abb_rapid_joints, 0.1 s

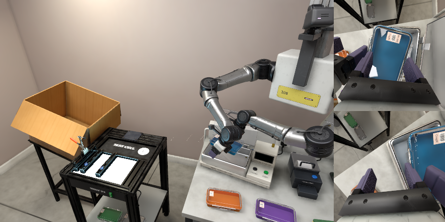R joints 81 26 -106 90 -108 98 151, 525 -183 170, -4 -48 -88, -99 -9 10, 71. L joints 69 1 -94 97 -128 65 22, 414 -192 196, 21 -43 -88, -97 -21 -13, 75. Torso joints 503. Base. Camera 1307 351 902, -57 -68 -47, -76 65 -3
T_ROB_R: MoveAbsJ [80.6,25.7,-105.7,89.8,-107.6,97.6,150.9], vmax, fine, tool0;
T_ROB_R: g_MoveTo 70.6;
T_ROB_L: MoveAbsJ [69.4,0.8,-94.0,97.1,-128.1,64.8,21.9], vmax, fine, tool0;
T_ROB_L: g_MoveTo 75.3;
Set_torso [503.4];
Set_base [0.0,0.0,0.0];

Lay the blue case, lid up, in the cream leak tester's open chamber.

T_ROB_R: MoveAbsJ [80.5,25.7,-105.5,90.0,-106.1,98.5,151.2], vmax, fine, tool0;
T_ROB_R: g_MoveTo 74.0;
T_ROB_L: MoveAbsJ [69.5,1.0,-94.1,96.4,-129.3,64.6,21.9], vmax, fine, tool0;
T_ROB_L: g_MoveTo 72.0;
Set_base [0.5,-0.5,0.0];
